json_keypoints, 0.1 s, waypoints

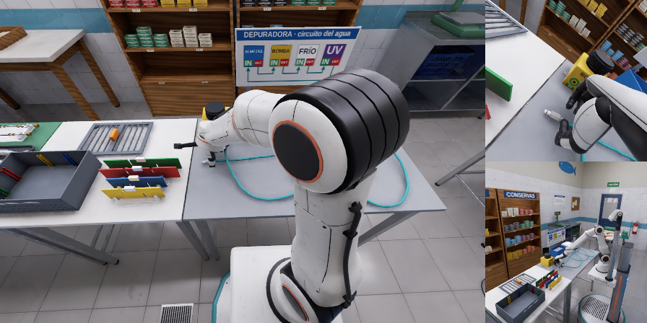R 556 267 31, -1 4 -100, 100 6 -1, 16, tips 25 40 154, 24 93 156, 9 62 105, -14 57 94, -30 56 84. Base. Head -2 52. Camera 16 155 688, 62 -2 -79, -3 -100 0
{"arm": {"points": [557.2, 261.7, 151.1, 537.8, 265.5, 31.4, 573.7, 267.5, 31.0], "thumb": [24.5, 40.3, 154.1], "index": [24.3, 92.9, 156.2], "middle": [9.1, 62.1, 105.4], "ring": [-13.8, 57.2, 93.6], "little": [-30.2, 55.6, 84.4]}, "base": [0.0, 0.0, 0.000], "head": [-0.035, 0.907]}

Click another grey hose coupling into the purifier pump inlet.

{"arm": {"points": [552.8, 273.2, 137.0, 534.0, 277.1, 17.2, 570.2, 280.7, 17.1], "thumb": [23.5, 39.4, 154.2], "index": [24.1, 92.9, 156.7], "middle": [9.0, 62.2, 105.7], "ring": [-13.8, 57.3, 93.8], "little": [-30.7, 56.6, 82.6]}, "base": [0.1, 0.9, 0.000], "head": [-0.021, 0.916]}
